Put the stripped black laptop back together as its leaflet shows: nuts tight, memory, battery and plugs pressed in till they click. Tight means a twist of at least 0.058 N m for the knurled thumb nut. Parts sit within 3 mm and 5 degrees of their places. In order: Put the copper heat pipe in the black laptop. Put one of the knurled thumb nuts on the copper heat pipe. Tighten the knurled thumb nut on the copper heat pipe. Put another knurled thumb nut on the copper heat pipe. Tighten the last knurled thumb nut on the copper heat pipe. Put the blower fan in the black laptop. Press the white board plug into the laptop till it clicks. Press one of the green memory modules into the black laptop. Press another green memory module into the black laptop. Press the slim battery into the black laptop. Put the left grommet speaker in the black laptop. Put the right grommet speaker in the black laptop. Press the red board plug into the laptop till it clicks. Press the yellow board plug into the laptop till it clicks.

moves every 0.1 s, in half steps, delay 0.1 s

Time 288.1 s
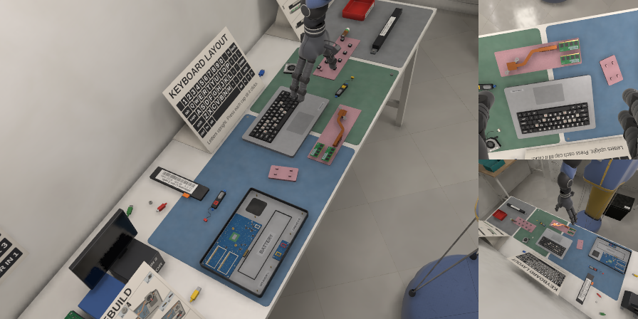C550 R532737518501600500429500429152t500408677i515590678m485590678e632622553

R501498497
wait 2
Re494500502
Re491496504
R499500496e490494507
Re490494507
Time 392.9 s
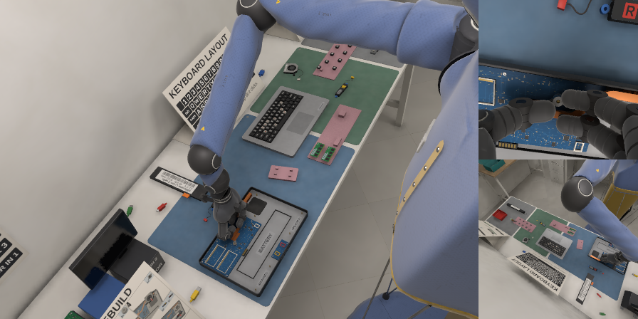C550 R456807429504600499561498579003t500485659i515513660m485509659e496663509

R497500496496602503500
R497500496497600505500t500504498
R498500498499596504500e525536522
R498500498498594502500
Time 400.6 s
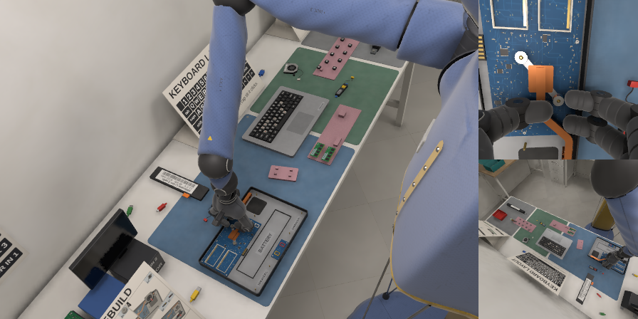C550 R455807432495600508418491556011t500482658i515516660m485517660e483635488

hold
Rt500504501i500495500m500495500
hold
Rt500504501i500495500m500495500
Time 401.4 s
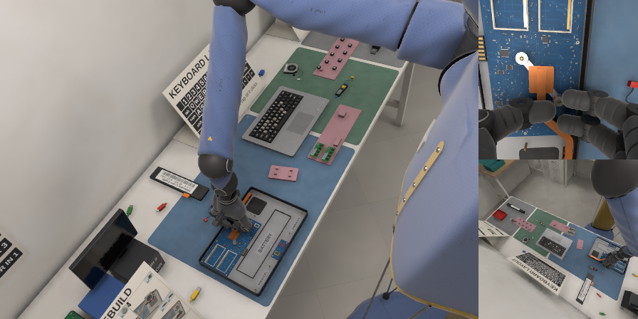C550 R455807432495600508418491556003t500485658i515513660m485509659e483635488

Rt500503499m500500499
R502500498500506500500e504516511
R503500495500526500500i500497499e519556545
R503500495500550498500e531584567
R504500497498576498500i500495498
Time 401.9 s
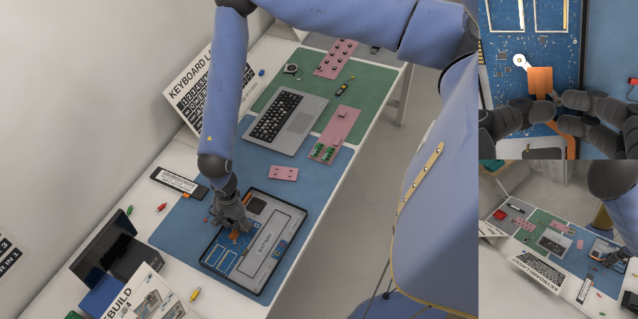C550 R455807431497600509426492567002t500486658i515513661m485509659e487645496

R503500495498594498500
R501498494498602498500
R500500492496608499500
R499500494494608501500
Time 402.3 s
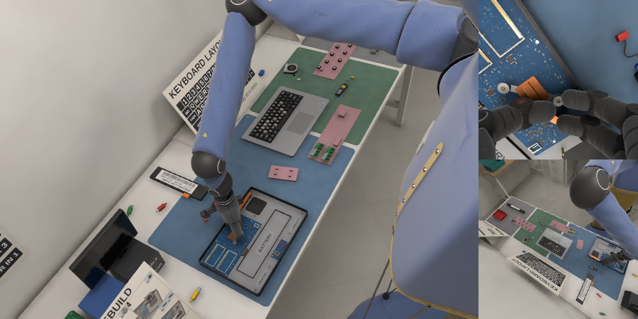C550 R456807430504600506488494599003t500486658i515513661m485509659e491655503

R499498494494606501500
R499500494494604501500e532544537
R497500494496604503500
R497500496496602503500
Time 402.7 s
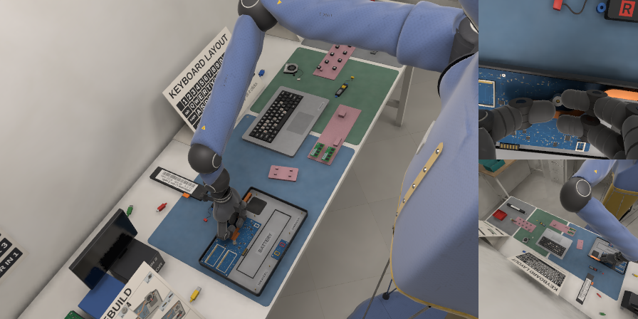C550 R456807429505600498563498578003t500485659i515512661m485509659e498665511

R497500496496600503500i500497499
R498500498499598504500t500504498e524540520
R498498498500596502500
R498498498498596502500
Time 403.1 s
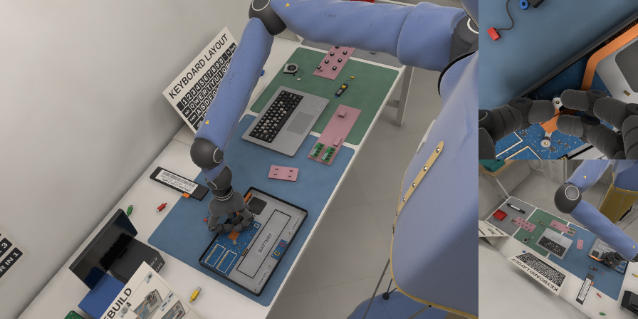C550 R455807428499600496599501513003t500485659i515512661m485509659e503673516

R496498499500592502500e514530508
R498498498500586500500e502510500
R498498498498586498500
R496498499498590498500e506522501
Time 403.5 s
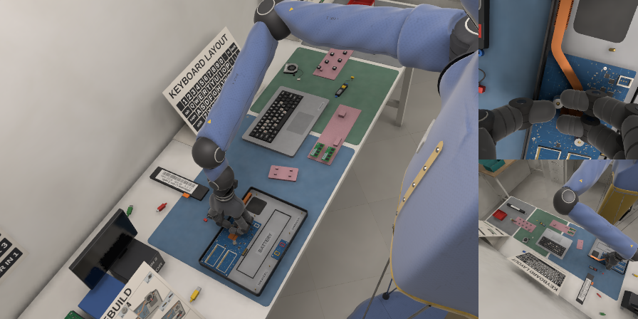C550 R454807429497600497585501447002t500486659i515511661m485509659e506678517

R496498501498594500500t500504498m500499500
R498498498496594503500i500498499
R500496500493596507500e525530515
R500496500494594509500m500499500
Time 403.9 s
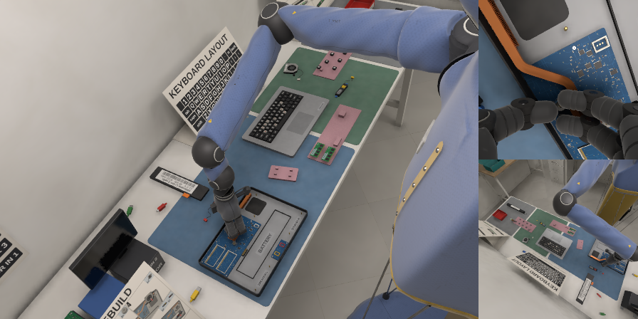C550 R453807430494600498529500404000t500488658i515508659m485508659e509684520

R498496500496590509500t500502499i500499500
R498498500495590507500m500499500
R498498500495590505500m500499500e507526497
R498498502496588503500
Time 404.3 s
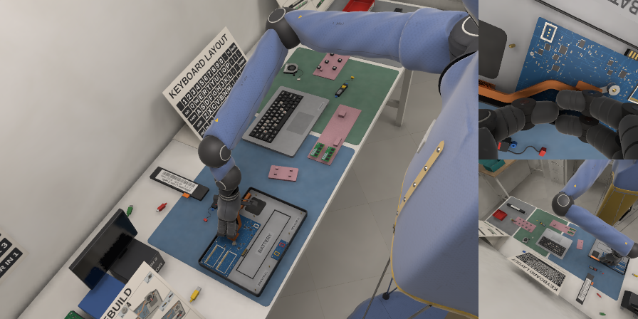C550 R453807430488599501460496408000t500489657i515507659m485507659e512690520

R500498502498588502500
R500498502498588502500t500502500e493520485
R501498504496590503500m500499500
R503498504492594502500i500500501
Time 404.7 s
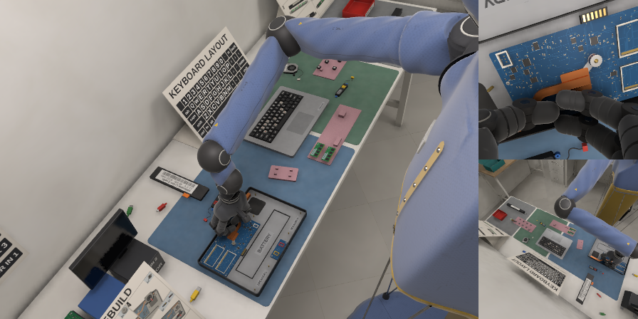C550 R454807431488599507412493454000t500490657i515506658m485507659e511695517

R505498503488596500500e509514502
R504498501490582500500t500501500i500500501m500499500e495480505
R502498502494562501500i500499500e478448500
R502498500498536500500m500499500e479456498
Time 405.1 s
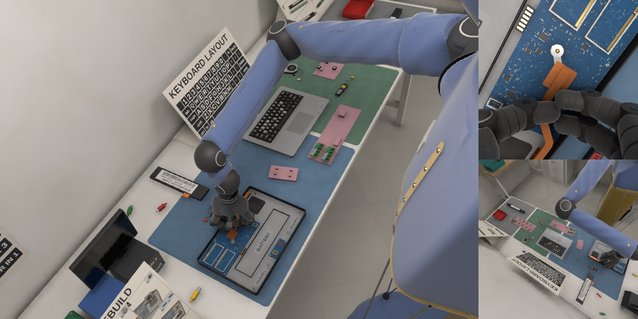C550 R454807431492599506401491512000t500491657i515506658m485506659e511695517

Rt500501500m500499500
hold
hold
R502498498500500500500i500501501
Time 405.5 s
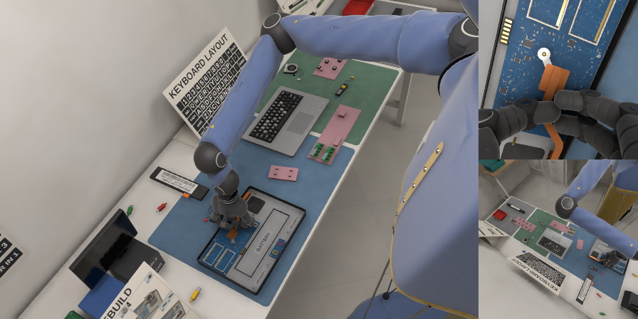C550 R455807431493600506404491528000t500491658i515505658m485506659e508689516

hold
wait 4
Rt500499500i500502501m500501500
Rt500496500i500506501m500505500
Rt500492501i500510501m500509501
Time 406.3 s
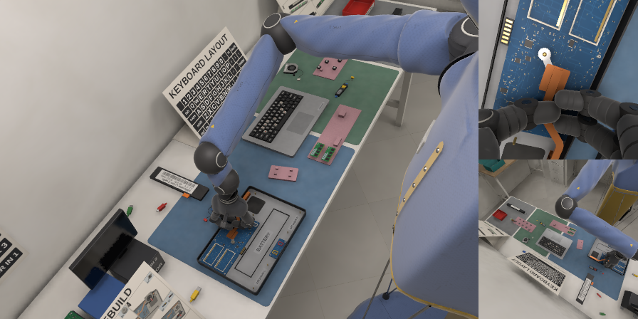C550 R455807431493600506404491528000t500490658i515506659m485507659e508689516

Rt500492501i500510501m500510501
Rt500493501i500509501
Rt500494501i500507501m500503500
hold
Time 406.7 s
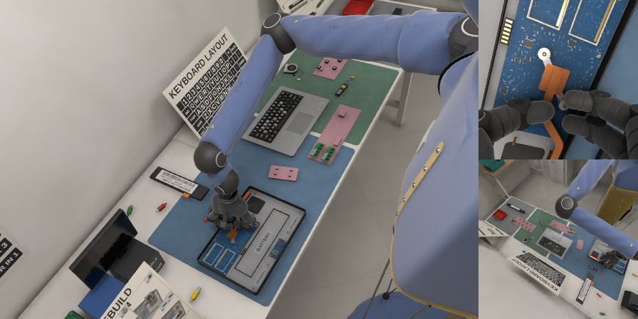C550 R455807431493600506404491528011t500483657i515517660m485516660e508689516

Rt500496502i500500501
R502498498i500498500
R502496498e494484499
R496496501502486500500t500498502e486460501
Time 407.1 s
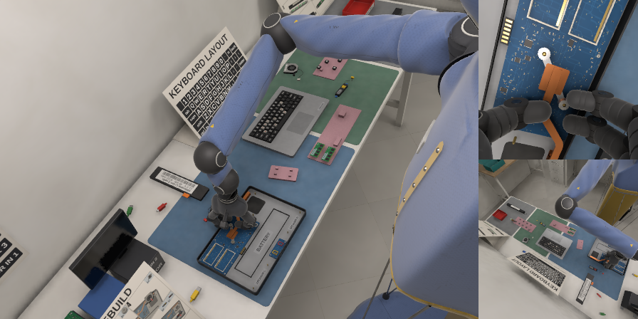C550 R455807431493600506404491528014t500481658i515517660m485516660e507687516

R489496508502462500500t500499502e491460504
R489496508506436499500e492468502
R494496503512414500500t500501501e486472492
R495496497513406502500
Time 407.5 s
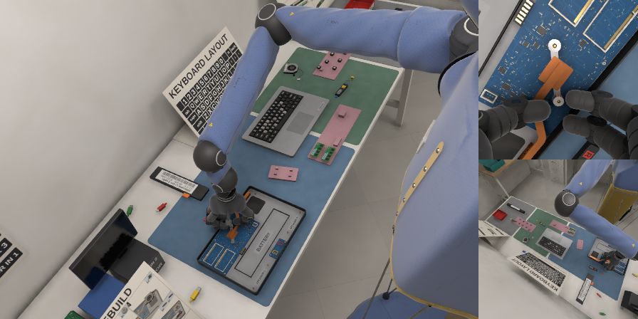C550 R452807433490599508402492482014t500480660i515517660m485516660e504679515

R497496494508408500500t500501500e496472503
R497496494506412497500t500502499
R497496494504416497500e513496516
R499498496504420497500t500501499
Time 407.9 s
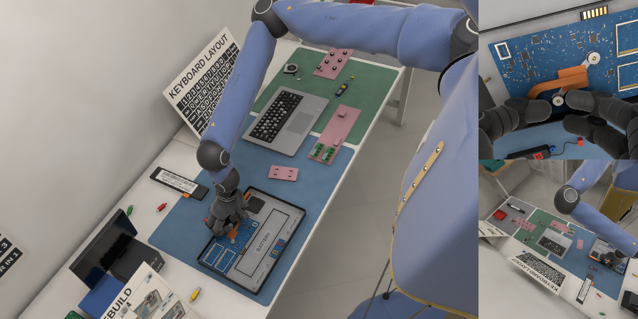C550 R451806432487599504435495424012t500482659i515517660m485516660e504675517

R499498496504420497500
R498498492503414495500e496476501
R498496492503410495500e494470499
R498496492505408493500e486468491
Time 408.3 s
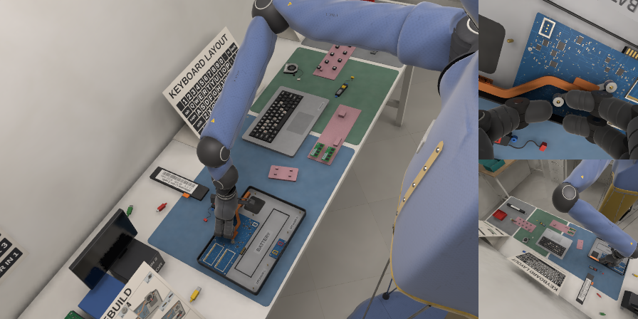C550 R451807431490599499495498400012t500482659i515517660m485516660e504670517

R501498494506406491500e475468476
R502498491507406493500
R505498493506404497500e480466481
R505498495504404501500
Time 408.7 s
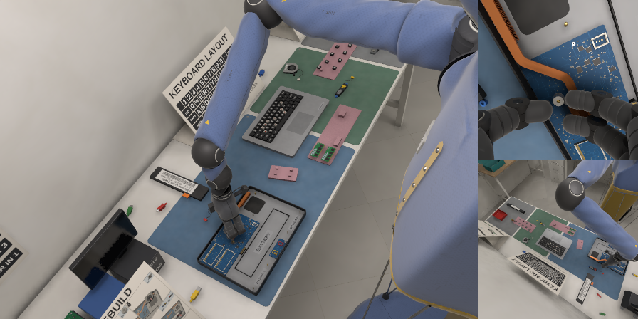C550 R451807430496600498555501417012t500482659i515517660m485516660e500664513

R506496497502404502500
R507496495502404500500e487466486
R507496497502404500500
R506498497500404500500e484464481
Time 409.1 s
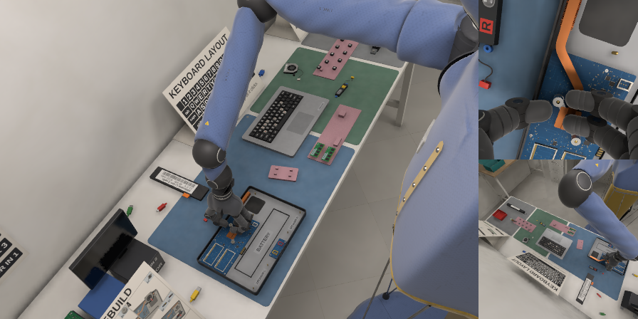C550 R453806430498600497599502486012t500482659i515517660m485516660e495654509

R506498499500404498500
R506496499502402498500
R504496501504400497500e474460460
R504498501504398497500
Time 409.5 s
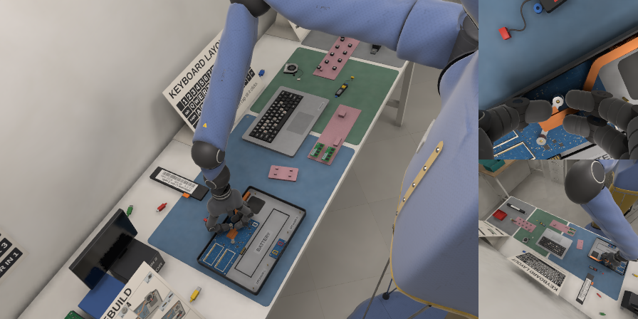C550 R454807430502600497582500558012t500482659i515517660m485516660e490645501

R505496503506400497500e469458445
R505496503506398497500
R502496502506396497500
R500498502506396499500e471458432
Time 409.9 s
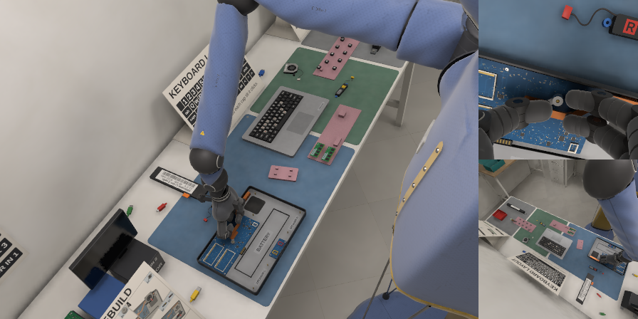C550 R454806431505600503516496599012t500482659i515517660m485516660e484635489

R500498502506396501500
R501496504506398501500
R501496504504404501500e490486471
R498498502502418502500e505510515
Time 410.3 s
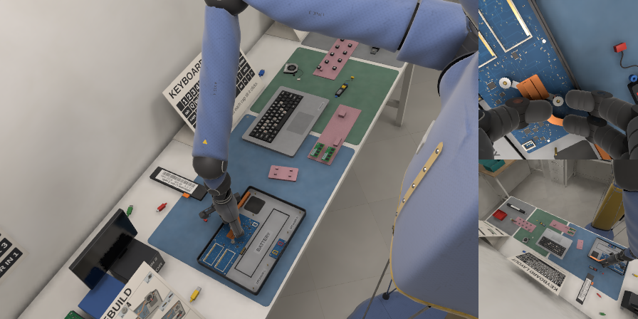C550 R454806432500600509450493586012t500482659i515517660m485516660e480628478

R498498502502432502500e516538550
R500500502502454502500e519544557
R500502500500480502500e514536538
R501502496e509524523
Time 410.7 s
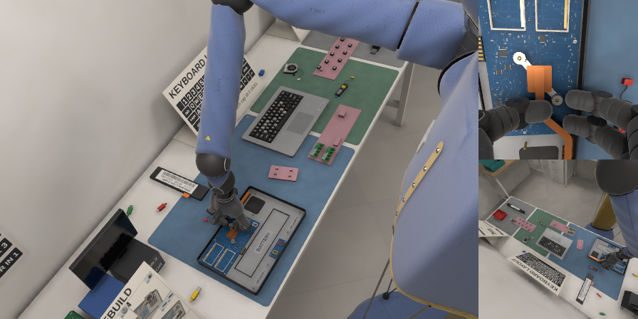C550 R454807433495600508418492556012t500482658i515517660m485516660e483634487

hold
hold
hold
hold
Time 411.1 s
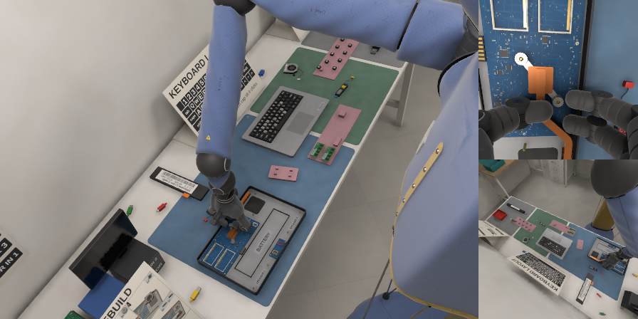C550 R454807433495600508418491556012t500482658i515517660m485516660e484635488

Rt500504501i500495500m500495500
hold
Rt500504500i500495500m500495500
Rt500499500i500495500m500495500
Ri500499500m500495500
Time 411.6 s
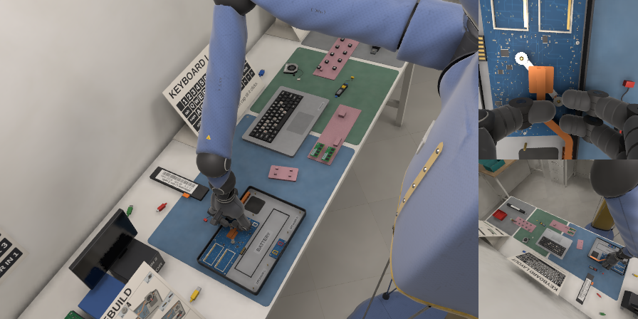C550 R454807433495600508418491556004t500485659i515513661m485511660e484635488

Rt500501499i500499498m500500499
Rt500503499i500498498m500500499
Rt500503499
R502498498500512500500t500503499i500497499e509530523
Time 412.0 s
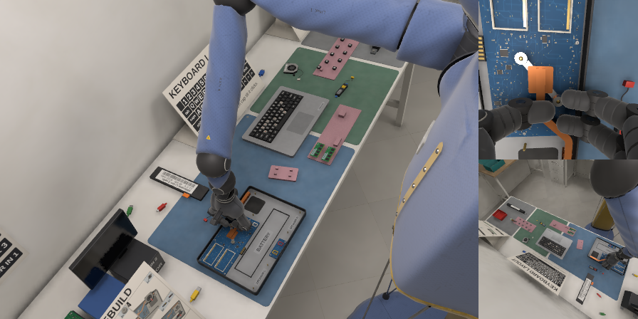C550 R454807433495600508418491556003t500485658i515513660m485509659e484635488

R502500498500536500500e523572555
R504500497500562498500t500503499m500499500e528586560
R504500497498584498500
R503500493498598498500i500496498
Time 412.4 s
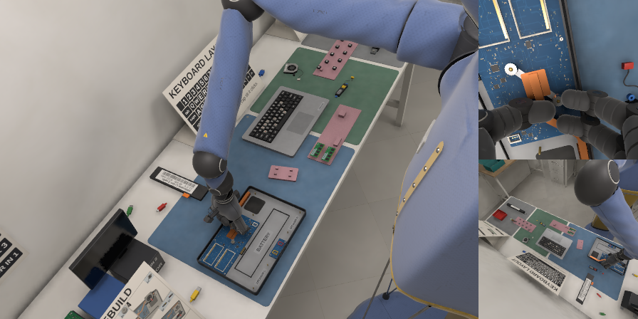C550 R454807432499600508442493581003t500485658i515513661m485509659e487646497

R501500494496604499500
R499500494496606501500
R499500494496608501500e527548535
R499500494494606501500
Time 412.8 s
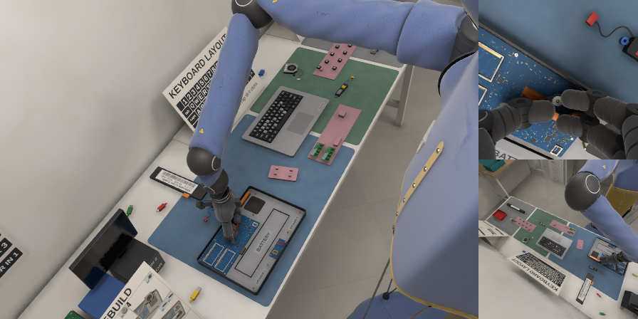C550 R455807431505600504516495599003t500485659i515512660m485508659e492656504

R497500496494604503500
R497500496497604505500e531544533
R495500497497602505500i500497499
R497500496496598503500
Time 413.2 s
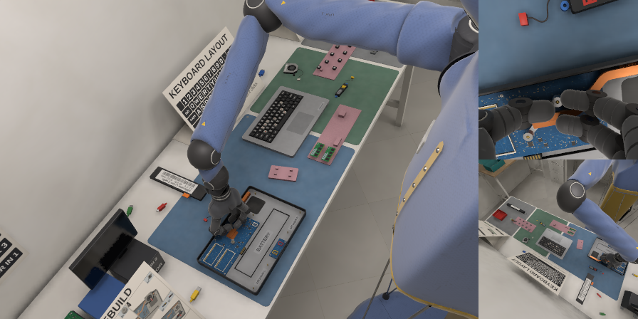C550 R454807430503600497582499558003t500485659i515512660m485508659e499666512

R497500496498598502500
R497498496500598502500t500504498e519534515
R497498496498596502500t500504498m500499500
R497498496500588500500e504514501
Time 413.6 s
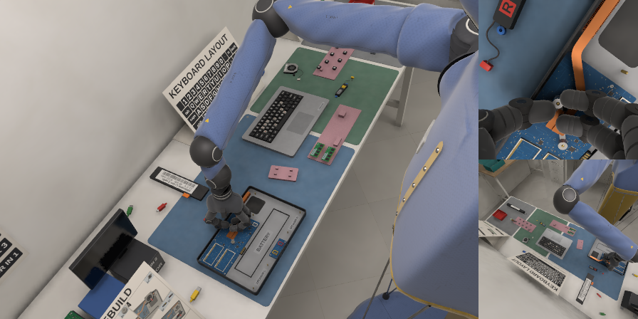C550 R453807430497600496597502478001t500486659i515511660m485508659e505676517

R498498498500584500500e500506498
R496500499500586500500
R496498499498592498500i500496499
R496498501496596501500e516532507
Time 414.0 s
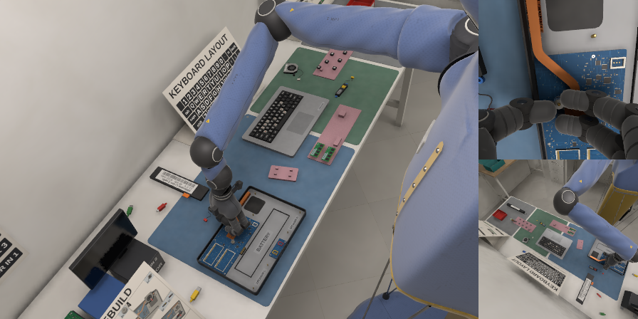C550 R452807430496600498569501428001t500486659i515511660m485507659e505678517

R496498501495596505500
R496498501494594509500
R498498500494592511500t500503499m500499500e525532513
R498498502496590509500i500498499
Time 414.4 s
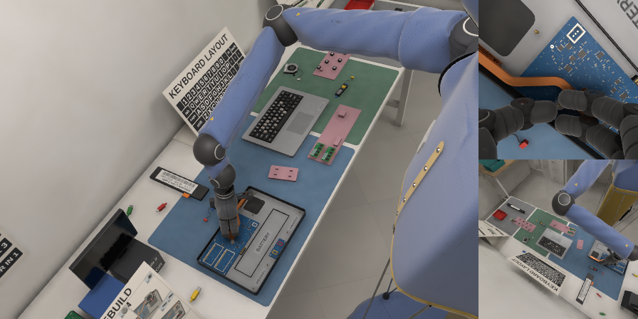C550 R452807431491600498503499400000t500488658i515509660m485507659e510685520

R498498500495590507500
R498498500497590505500i500498500e503524493
R500496502496588503500t500502499i500499500m500499500
R500496502496588503500t500502499
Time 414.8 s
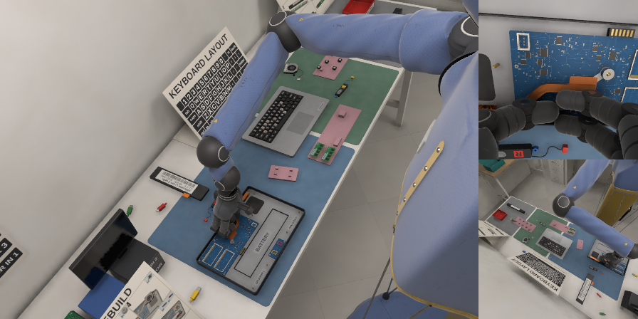C550 R452807432487599503439495421000t500489658i515507659m485507659e512691520

R500498502498590502500i500499500e493520487
R502498502496592503500m500499500
R502498502490596502500t500501500
R503498504488592500500e507506505
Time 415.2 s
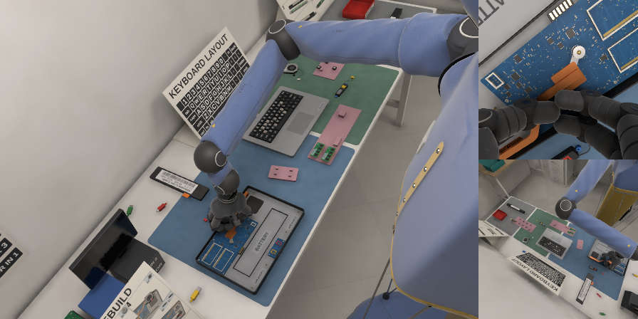C550 R453807432490599508403492479000t500490657i515506659m485506659e511696517

R505498503492576502500e484462501
R502496502496552501500t500502499e475444499
R502496500500524500500m500499499
R500496502500506500500
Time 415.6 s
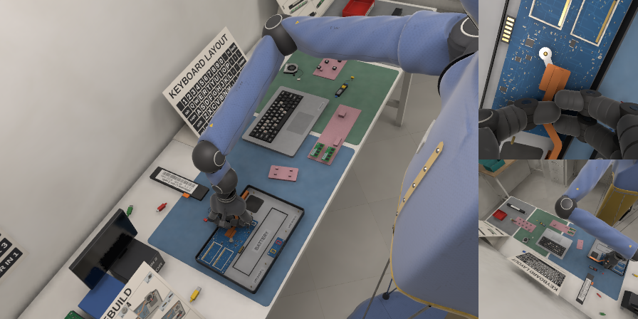C550 R453807432493599507405491529000t500491657i515506659m485506659e509690516

R502498502t500501500i500499500
Rt500500501i500500501m500500501
hold
R502498498500500500500
Rt500501499m500499499
